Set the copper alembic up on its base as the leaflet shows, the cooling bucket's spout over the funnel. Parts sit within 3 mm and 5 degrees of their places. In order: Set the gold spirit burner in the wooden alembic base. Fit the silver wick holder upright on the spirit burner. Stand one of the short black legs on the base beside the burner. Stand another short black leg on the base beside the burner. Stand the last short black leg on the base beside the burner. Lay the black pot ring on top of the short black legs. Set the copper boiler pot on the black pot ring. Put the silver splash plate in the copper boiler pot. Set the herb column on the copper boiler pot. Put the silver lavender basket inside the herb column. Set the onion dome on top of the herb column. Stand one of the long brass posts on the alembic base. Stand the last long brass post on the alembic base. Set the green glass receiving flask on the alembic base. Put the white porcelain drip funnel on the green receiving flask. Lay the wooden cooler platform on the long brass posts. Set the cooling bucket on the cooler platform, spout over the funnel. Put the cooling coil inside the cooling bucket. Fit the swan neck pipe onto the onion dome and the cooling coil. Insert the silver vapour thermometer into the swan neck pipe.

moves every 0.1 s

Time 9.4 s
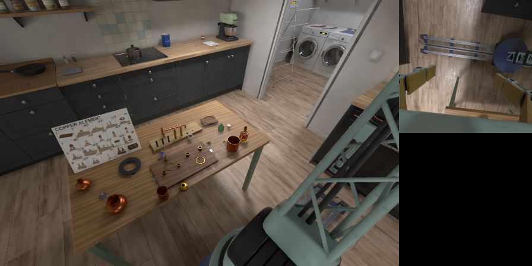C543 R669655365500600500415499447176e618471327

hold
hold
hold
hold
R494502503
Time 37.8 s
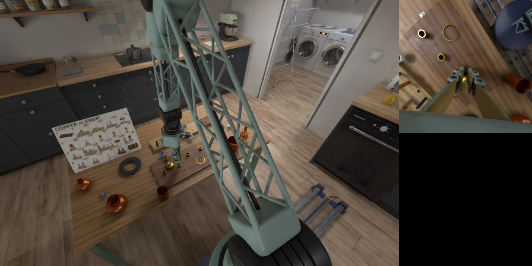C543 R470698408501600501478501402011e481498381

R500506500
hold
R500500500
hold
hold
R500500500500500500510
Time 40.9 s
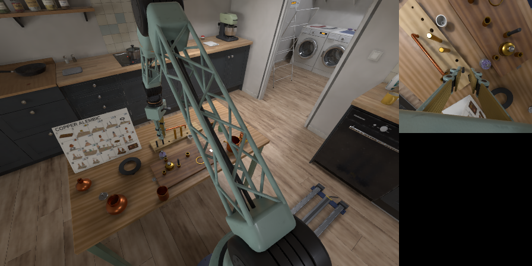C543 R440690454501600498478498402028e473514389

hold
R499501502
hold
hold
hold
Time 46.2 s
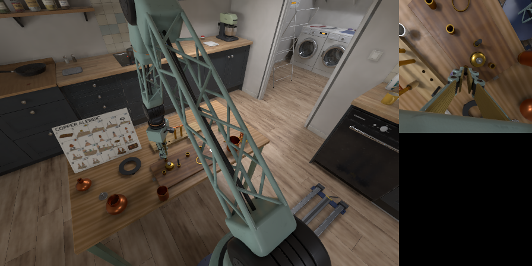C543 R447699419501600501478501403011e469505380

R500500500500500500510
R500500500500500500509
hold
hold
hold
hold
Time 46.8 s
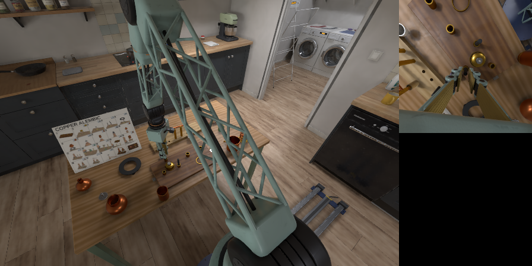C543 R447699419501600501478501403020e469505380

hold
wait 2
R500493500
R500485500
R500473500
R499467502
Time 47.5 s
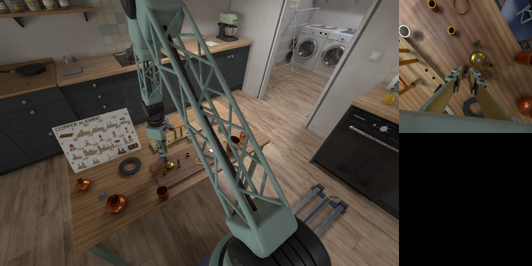C543 R447693419500600501478501403020e471500377

R494467509
R489474519499500500508
R482489529
R479502534
R475514539
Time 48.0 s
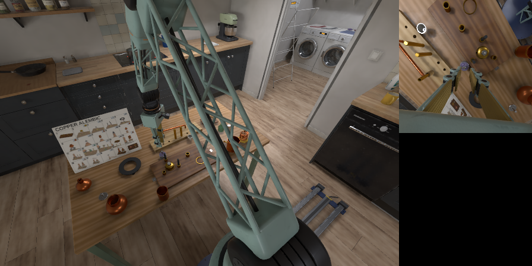C543 R441682430501600500478500403028e472498376

R474517541
R477517537501500501500
R481514530501500501500
R487510521
R492506513
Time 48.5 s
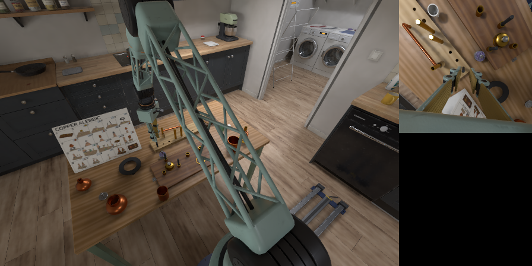C543 R430690448501600498478499403028e467513385

R497503506
hold
hold
hold
hold
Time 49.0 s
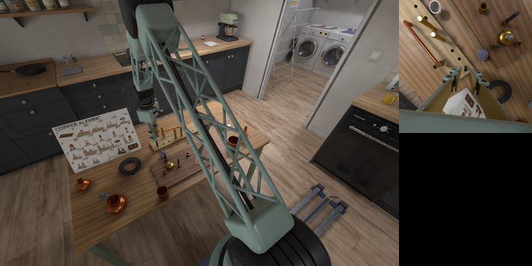C543 R429690449500600500478500403028e467514386

hold
R499504500
R499509500
R499517499
R500521499
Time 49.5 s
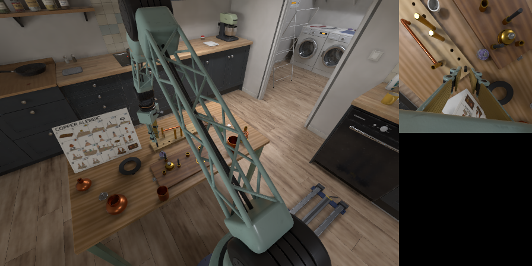C543 R429694449500600500478500403028e466516387

R500521500
R500516500500500501479
R501510500
R501506500
R500503500
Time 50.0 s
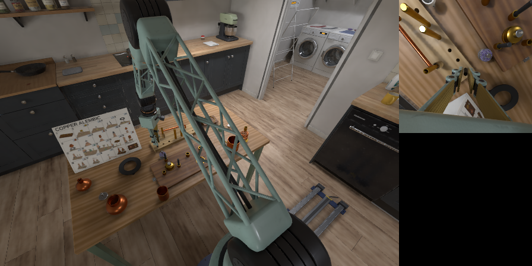C543 R429702449500600500478500403012e465522390

hold
hold
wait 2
R500495500
R500487500
R500479500
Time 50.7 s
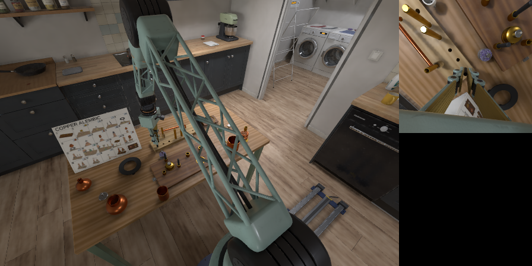C543 R429699449499600500478500403011e465520389

R500475499
R502472494
R505469487
R510473473
R514479461499500499500
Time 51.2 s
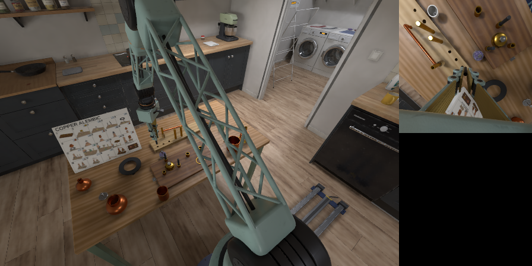C543 R431685443499600501478500403011e469506381

R517482455
R518483453
R517484454
R515488455
R515499456
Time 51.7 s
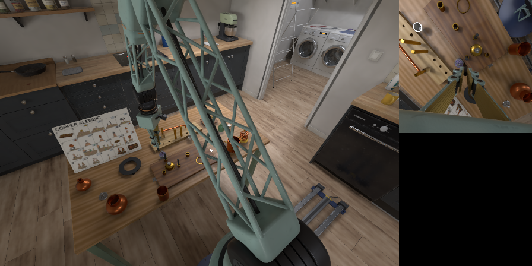C543 R440676419499600502478502403011e472489368

R516510456
R517516456
R516517457
R512521467
R507525480
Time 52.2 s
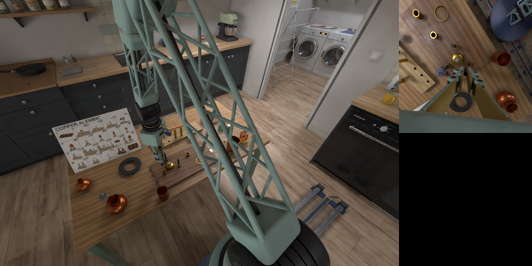C543 R448684397499600501478501403011e470488364

R503522492
R501514497
R501506499
hold
hold
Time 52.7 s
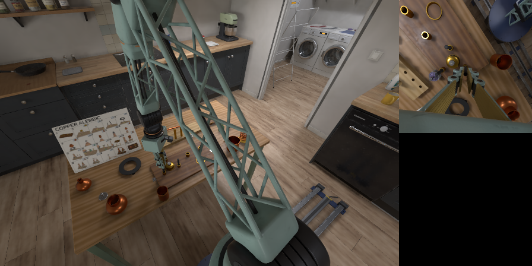C543 R449691394500600500478500403011e467493368

R500499500
hold
hold
R500503500
R500507501500500501500
R500509501
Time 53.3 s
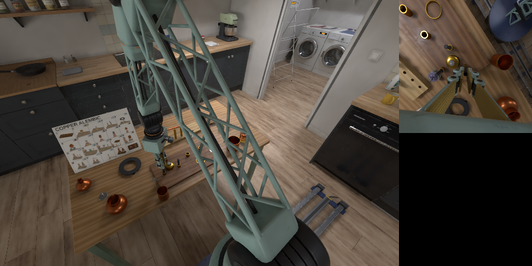C543 R449693394499600500478500403011e467494369

R500510500
R500511500
R500512500
R500509500
R500506500
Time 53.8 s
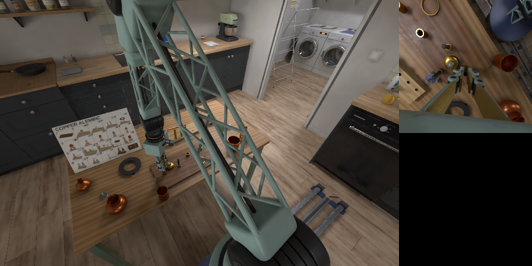C543 R449698394499600500478499403011e465499372

hold
hold
hold
R500501500500500500510
R500500500500500500509
hold
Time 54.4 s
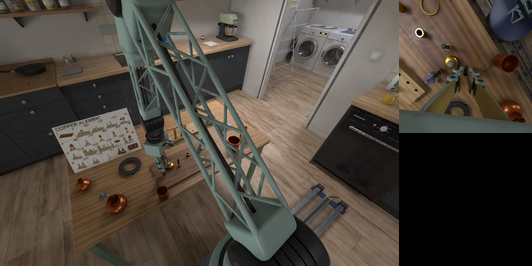C543 R449699394499600500478500403019e465499372

hold
hold
hold
R500493500
R500485500
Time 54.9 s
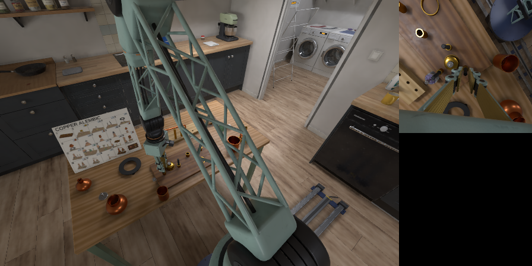C543 R449698394499600500478500403020e465498372

R500474499
R498467500
R489467503
R479473506500500499540
R468489509499500499540
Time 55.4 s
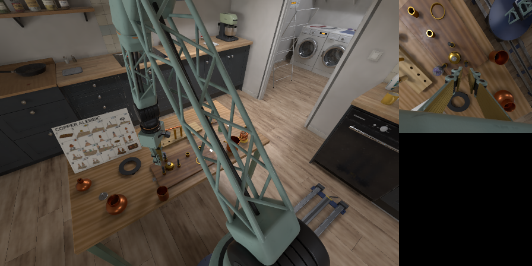C543 R444683395499600500478500403020e469487362

R461503511499500500540
R456516513500500500540
R452520513500500500540
R451522513501500501540
R451523514501500501540
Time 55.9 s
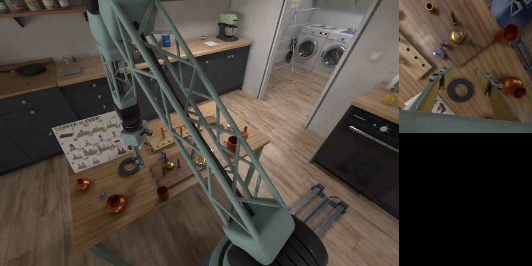C543 R421689402501600499477499403085e454499363

R451522513501500502540
R451522513501500502540
R453522513501500502540
R457522512501500502526
R468525509
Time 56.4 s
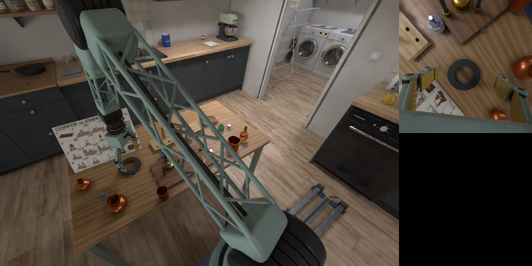C543 R396700410502600498477499403154e439516366

R480527505
R491522502
R497515501
R500507500
hold
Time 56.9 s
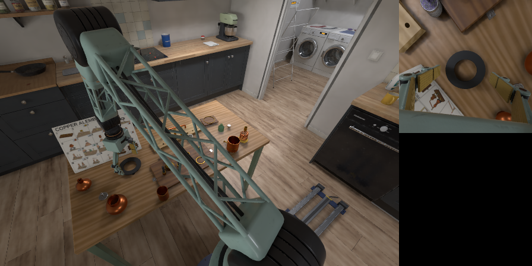C543 R391710411501600499477499403154e434525368

hold
hold
hold
hold
R500505500
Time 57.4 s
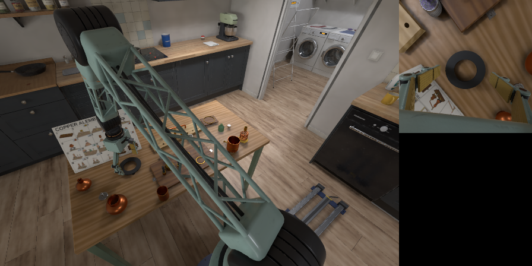C543 R391710411500600500477500403154e435525368

R500510500
R500514500
R500514500501500500476
R500511500
R500507500
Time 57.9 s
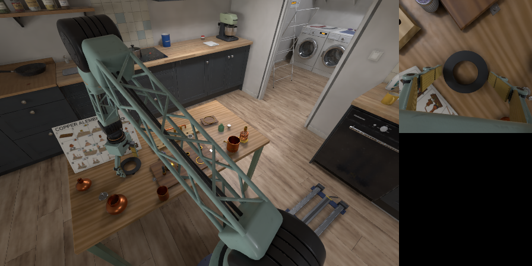C543 R391717411500600500477500403141e433529370

hold
R500501500
hold
hold
R500501500500500500490
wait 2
R500493500
R503485500500501500500
R514476499500506500500
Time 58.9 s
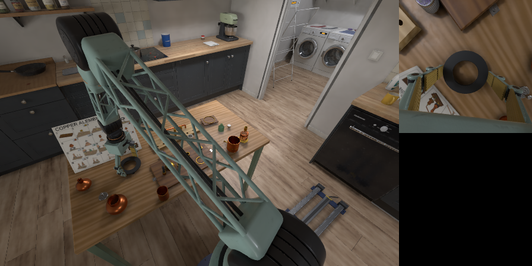C543 R391714411500600500477500403137e434527369

R525472499499511500500
R534470499499515500500
R540472498499518499500
R542474498499519499500
R542474498499519498500
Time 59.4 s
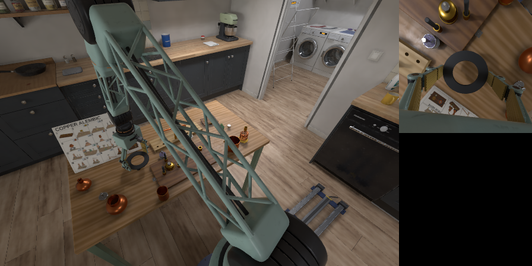C543 R407701410498600501453500412137e447510368

R543474498498519498500
R542474498499519498500
R543477498499520498500
R542479497499519498500
R542482498499519498500
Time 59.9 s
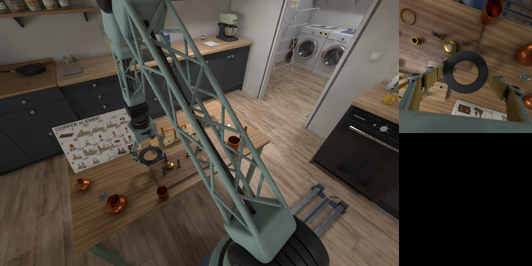C543 R432687408499600501422500437137e463496367

R542483498499519499500
R541489498499519499500
R539497499499517498500
R530511499499513498500
R521521499499510498500
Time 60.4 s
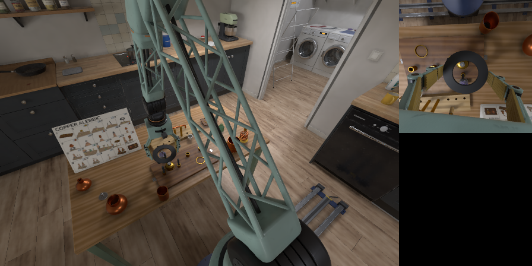C543 R451683407499600500407499463137e476490370

R510521500
R503514500
R500506499
hold
hold
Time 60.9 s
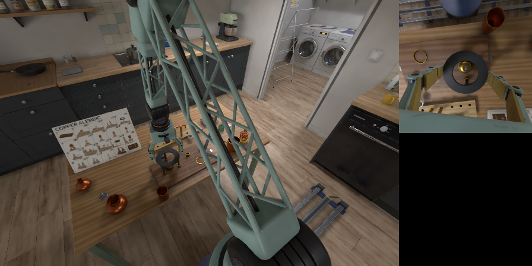C543 R455692407501600500405500469137e474495374

hold
hold
R500500501500502501500
R500502501500503501500
R501505500500502500500
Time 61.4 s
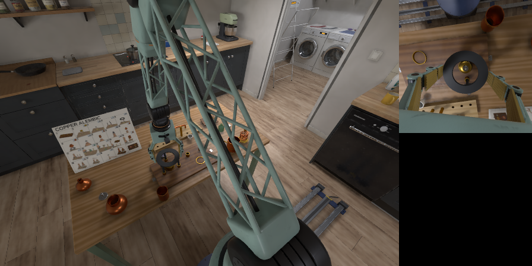C543 R455692407500600500404500472137e474495375

R500507500
R500508500
R500508500
R500506500
R500504500
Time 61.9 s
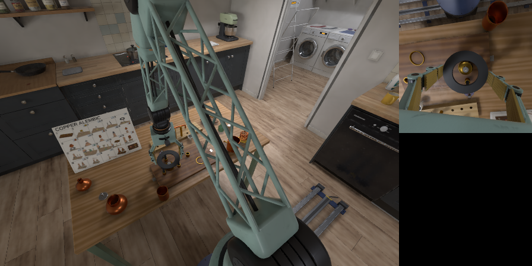C543 R455696407500600500404500472137e473499377

hold
hold
R500500500500500500510
R500500500500500500509
hold
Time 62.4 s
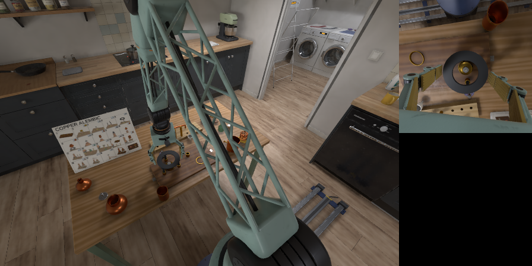C543 R455697407500600500404500472147e473499377

hold
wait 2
R500494500
R499486499
R497475497
R494470493500500500460
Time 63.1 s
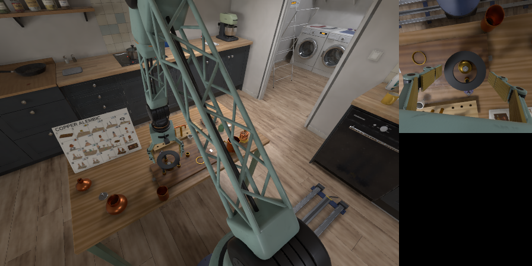C543 R455691407500600500404500472146e474495374

R487474486500500500460
R478484478499500500460
R469496471499500500460
R465502466500500500460
R463505464500500500463
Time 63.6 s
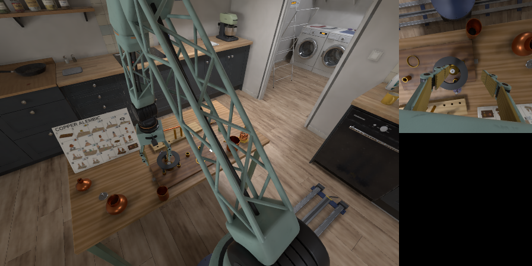C543 R444684396500600501404500472105e466488362

R463506463499499500500
R463505463
R462505463
R462505462
R462506463
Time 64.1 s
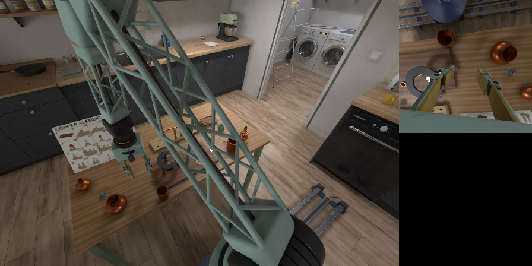C543 R422686375501600501404501471074e449490348

R463506463
R463506463
R463505463
R464505465
R469504470
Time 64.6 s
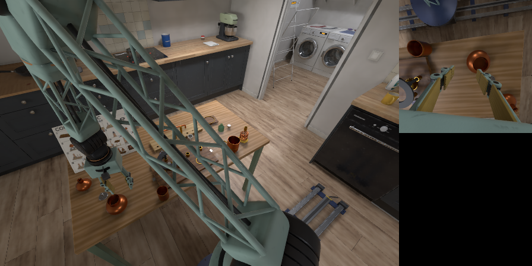C543 R403689357501600501404502471074e434493333

R475504476
R483503484
R490502490
R496501495
R499500498499499501500
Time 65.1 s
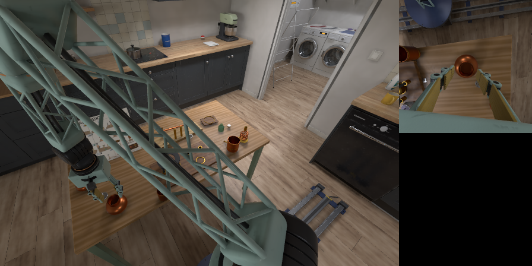C543 R393691348501600501404501471074e428495327

hold
hold
hold
R499504500
R499508500
